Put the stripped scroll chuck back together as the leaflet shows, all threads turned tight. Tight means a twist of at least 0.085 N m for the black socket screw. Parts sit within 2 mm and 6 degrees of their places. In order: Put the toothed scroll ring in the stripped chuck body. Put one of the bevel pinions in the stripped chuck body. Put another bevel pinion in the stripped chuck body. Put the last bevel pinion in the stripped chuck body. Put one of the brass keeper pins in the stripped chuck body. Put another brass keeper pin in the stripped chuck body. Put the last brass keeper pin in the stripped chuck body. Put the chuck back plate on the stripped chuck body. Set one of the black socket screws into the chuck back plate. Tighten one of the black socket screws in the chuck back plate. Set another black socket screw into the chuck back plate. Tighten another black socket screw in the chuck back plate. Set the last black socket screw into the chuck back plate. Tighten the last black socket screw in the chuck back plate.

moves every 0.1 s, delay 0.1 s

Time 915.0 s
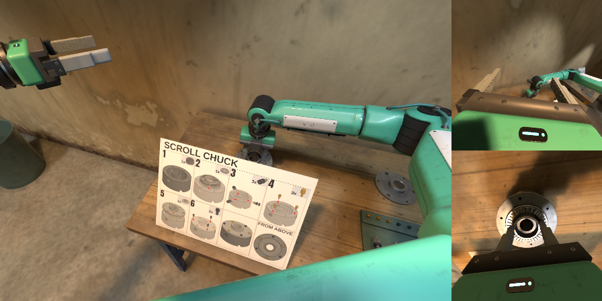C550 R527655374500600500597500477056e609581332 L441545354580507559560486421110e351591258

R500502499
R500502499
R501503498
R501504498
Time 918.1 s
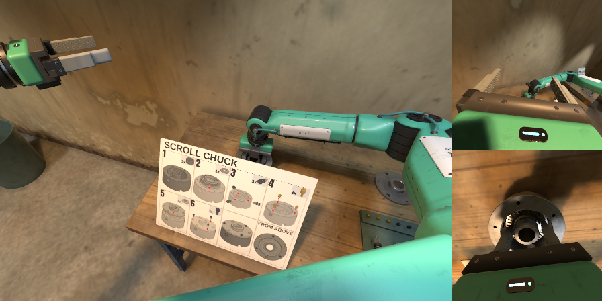C550 R527665374500600500597500477061e607586332 L441545354580507559560486421110e351591258

R501483499
R502477498500500500497
R505475495500500500497
R511477489500500500495
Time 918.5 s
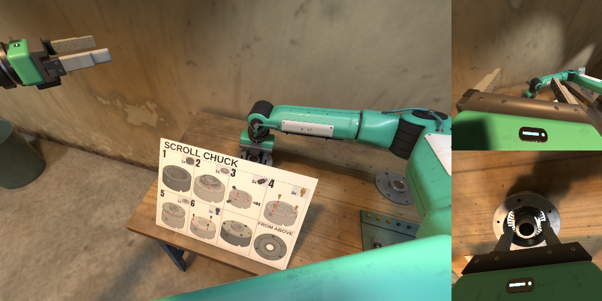C550 R527658374500600500597500477058e608583332 L441545354580506559560486421110e351591258

R521482481499501500500
R529488473498501501494
R536493467498501501500
R540497464498501501496
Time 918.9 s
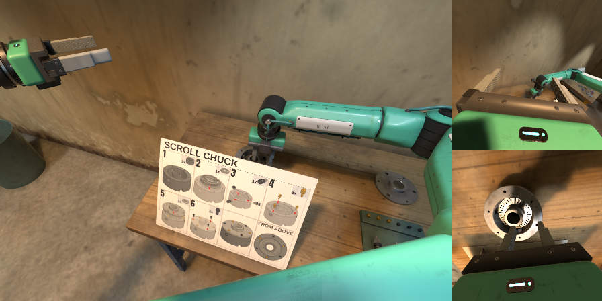C550 R535651367499600499597500476047e618579327 L441545354580506559560486421110e351591258

R541499462497501500500
R541501462497501500495
R540501462498501501500
R541502462498501501497
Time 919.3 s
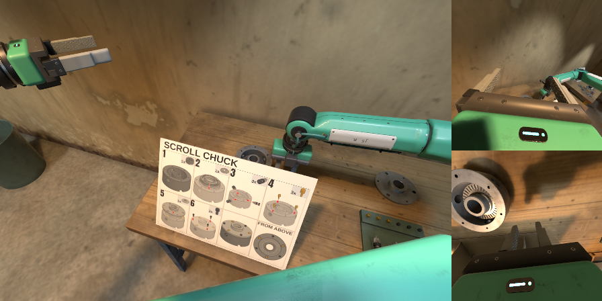C550 R552650352499600497597500475038e634576313 L441545354580506559560486421110e351591258

R541501462497501500500
R541502462497502500500
R540502462
R540502462498501501500
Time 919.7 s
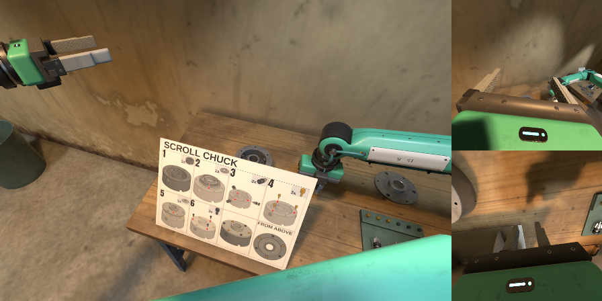C550 R567651338498600494596501473035e648571295 L441545354580506559560486421110e350591258

R540501462497501501500
R541501462
R540502462498501500500
R540503462497501500500
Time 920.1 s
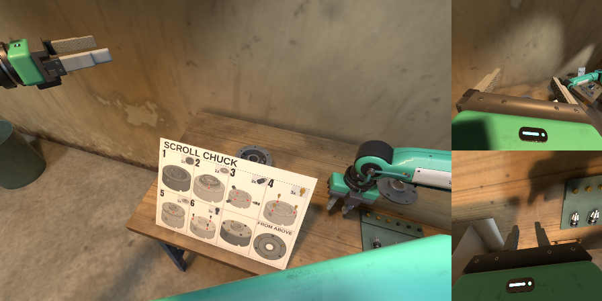C550 R586652320496600491596501472035e657561274 L441545354580507559560486421110e350591258

R540504463497502501500
R538507465
R534510468498501500500
R527512474498501500500
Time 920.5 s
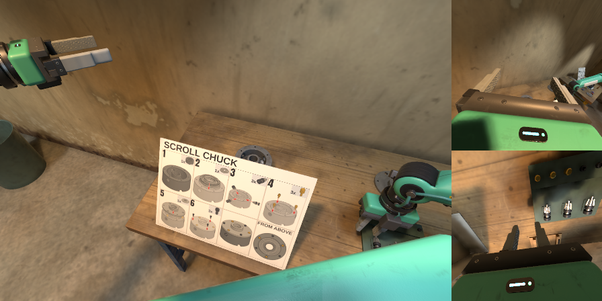C550 R604655305495599488595501470035e660548255 L441545354580507559560486421110e350591259

R519513481
R512512489
R506507494
R502503497
